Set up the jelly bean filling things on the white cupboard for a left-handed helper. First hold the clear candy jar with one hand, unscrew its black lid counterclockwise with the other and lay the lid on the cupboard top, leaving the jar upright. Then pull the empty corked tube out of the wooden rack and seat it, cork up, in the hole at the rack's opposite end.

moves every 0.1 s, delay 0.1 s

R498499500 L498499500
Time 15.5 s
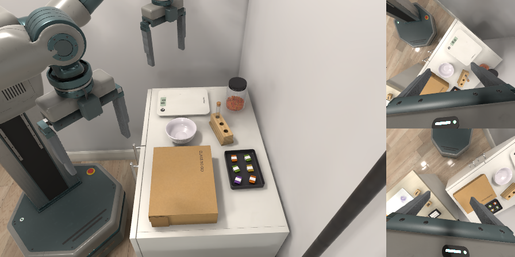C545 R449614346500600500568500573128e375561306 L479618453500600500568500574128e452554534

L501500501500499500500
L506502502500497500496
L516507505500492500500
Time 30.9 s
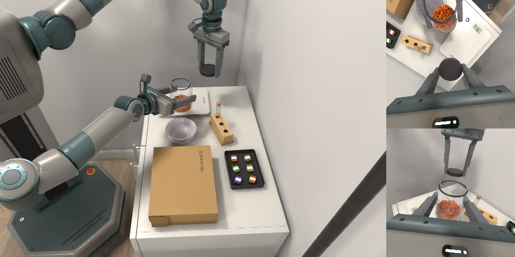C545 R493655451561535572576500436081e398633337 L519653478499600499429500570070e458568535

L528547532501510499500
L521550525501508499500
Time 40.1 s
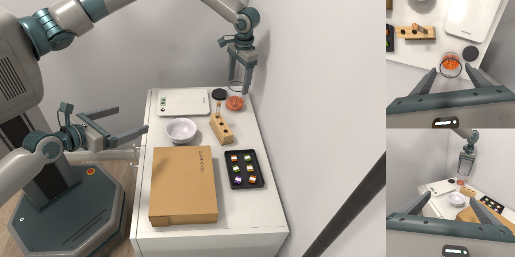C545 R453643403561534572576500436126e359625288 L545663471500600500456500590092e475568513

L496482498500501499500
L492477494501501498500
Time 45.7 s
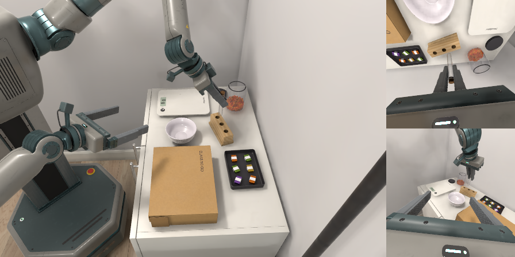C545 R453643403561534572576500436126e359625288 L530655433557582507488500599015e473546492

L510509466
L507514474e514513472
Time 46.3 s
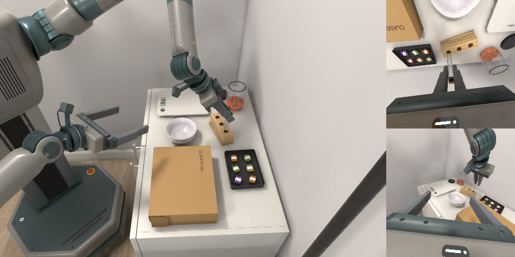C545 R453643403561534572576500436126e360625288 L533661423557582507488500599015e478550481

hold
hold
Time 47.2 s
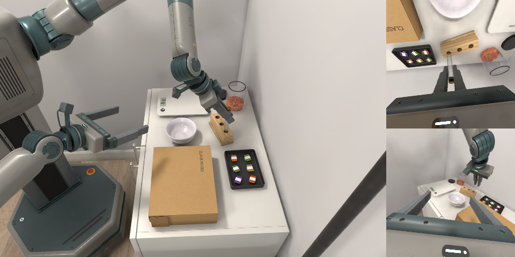C545 R453643403561534572576500436126e359625288 L533662423557582507488500599015e479552482

L499504500
L499507500
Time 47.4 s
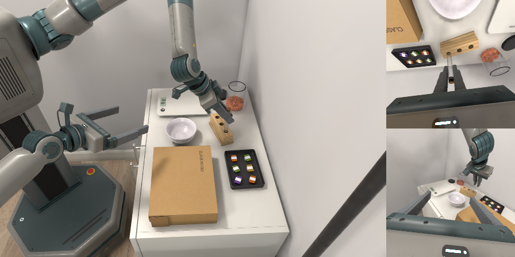C545 R453643403561534572576500436126e359625288 L533663423557582507488500599015e480553482

L499509500
L499513500
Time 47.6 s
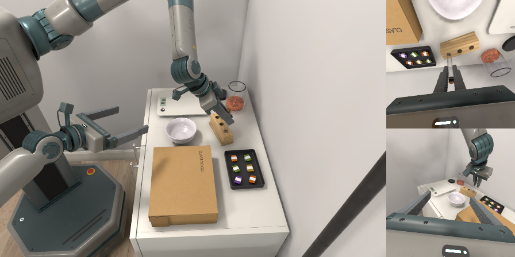C545 R453643403561534572576500436126e359625288 L533665423557582507488500599015e480554481

L499515500
L498514500
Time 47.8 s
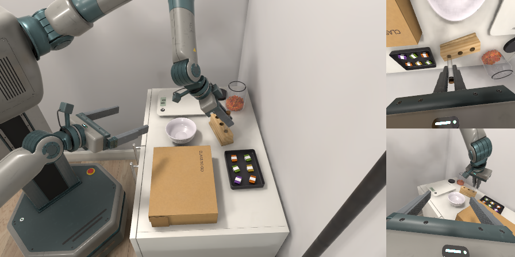C545 R453643403561534572576500436126e359625288 L533668423557582507488500599015e481555480

L498512500
L498508500
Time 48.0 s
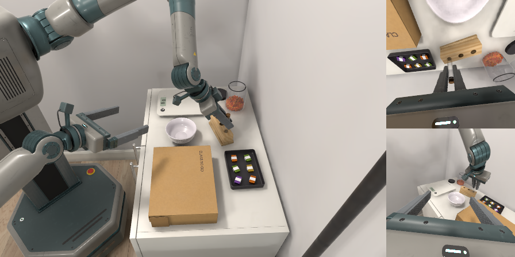C545 R453643403561534572576500436126e359625288 L533671423557582507488500599015e482557479

L499505500
hold
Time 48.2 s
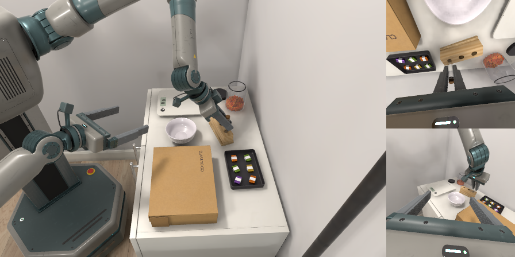C545 R453643403561534572576500436126e359625288 L533672423557582507488500599015e482558479

hold
hold
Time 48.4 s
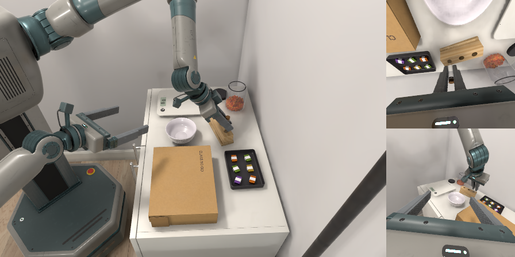C545 R453643403561534572576500436126e359625288 L533672423557582507488500599015e482558479

L498499500500500499525
hold
hold
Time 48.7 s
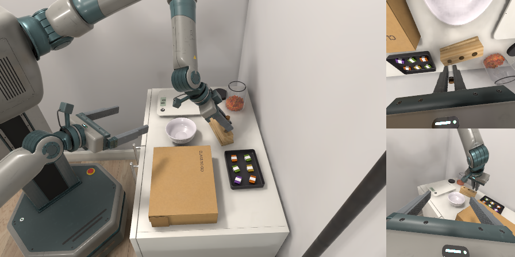C545 R453643403561534572576500436126e359625288 L533672423557582507488500599034e483558479

L499498500500500500500
hold
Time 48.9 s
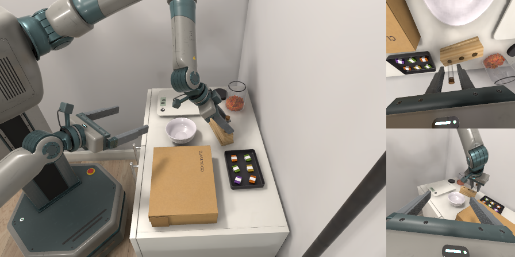C545 R453643403561534572576500436126e359625288 L533672423557582507488500599040e483558479

L497495500
L494492500500500500505
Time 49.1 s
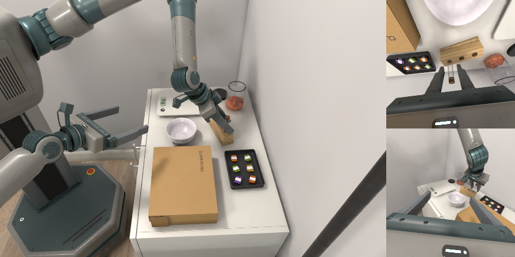C545 R453643403561534572576500436126e359625288 L533672423557582507488500599040e482558479

L490486499
L486479499500500500507
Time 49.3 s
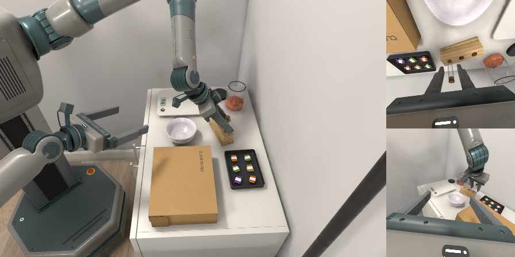C545 R453643403561534572576500436126e359625288 L532671423557582506488501599045e482557480

L481471498
L477464498500500500509
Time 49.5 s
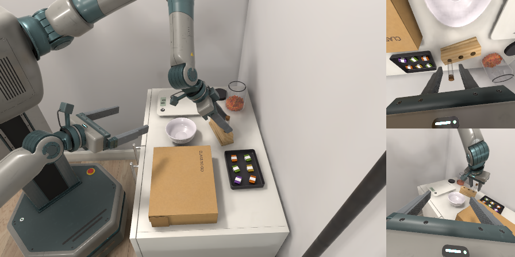C545 R453643403561534572577500436126e359625288 L530667422557582506488501599052e480554481

L475456497
L475451497501500500506
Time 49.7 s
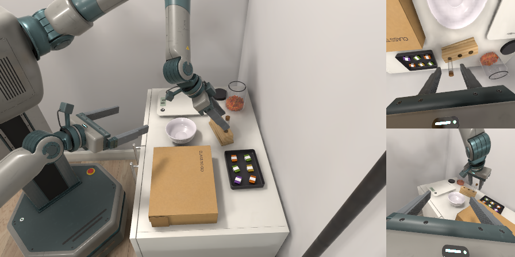C545 R453643403561534572577500436126e359625288 L526661422557582506488501599061e478549483

L476451497
L478455498501500500503
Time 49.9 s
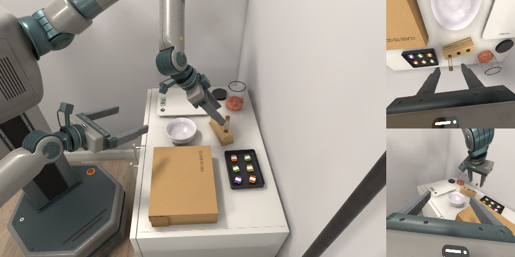C545 R453643403561534572577500436126e359625288 L523654422557582506488501599067e476546484

L483466498500499500500
L488476499e493493506
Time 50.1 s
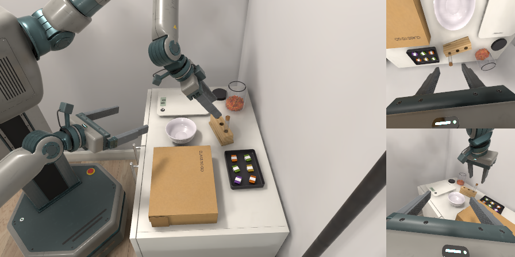C545 R453643403561534572577500436126e359625288 L518644421557582506488500599070e471540486

L493487500
L497494500
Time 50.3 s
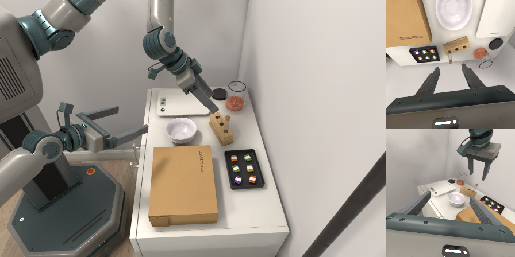C545 R453643403561534572576500436126e359625288 L516641421557582507488501599070e470539488

hold
hold
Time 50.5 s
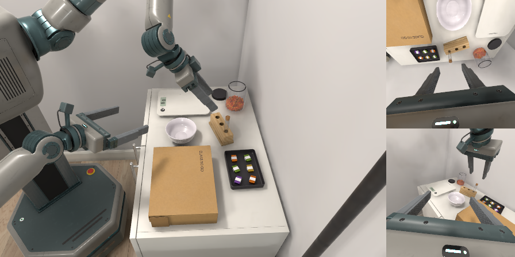C545 R453643403561534572576500436126e360625288 L516640421557582507488500599070e470539488

hold
hold
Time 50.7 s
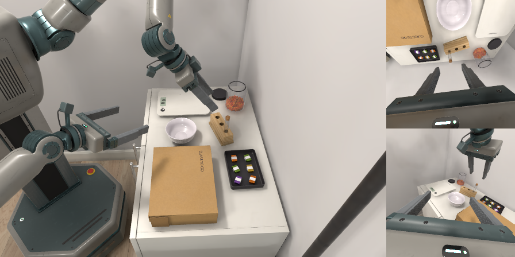C545 R453643403561534572576500436126e360625288 L516640421557582507487500599070e470539488

hold
hold
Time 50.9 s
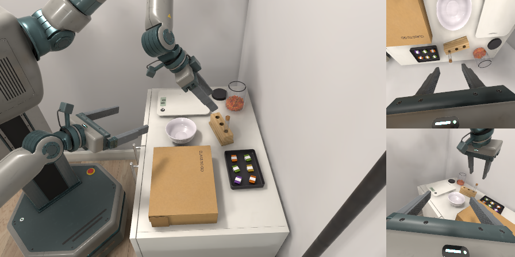C545 R453643403561534572576500436126e359625288 L516640421557582507487500599070e470539488

hold
hold
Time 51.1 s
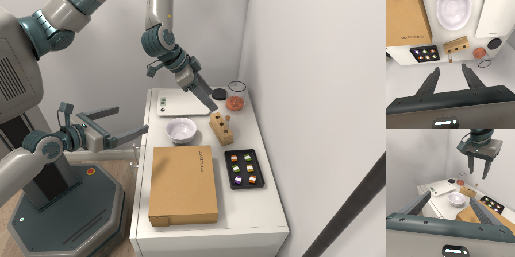C545 R453643403561534572576500436126e359625288 L516640421557582507487500599070e470539488

hold
hold
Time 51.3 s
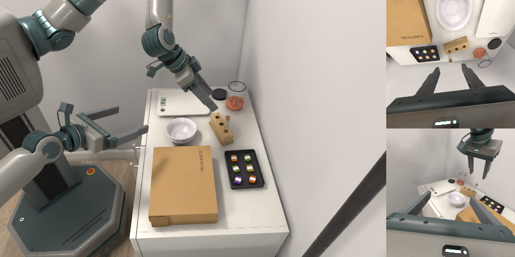C545 R453643403561534572576500436126e359625288 L516640421557582507487500599070e470539488

hold
hold
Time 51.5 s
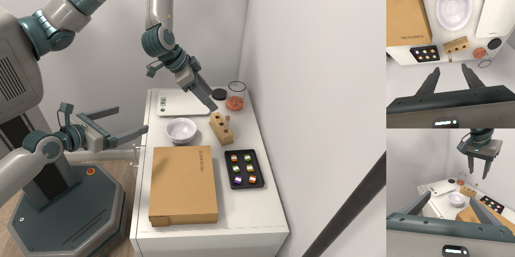C545 R453643403561534572576500436126e359625288 L516640421557582507487500599070e470539488

done
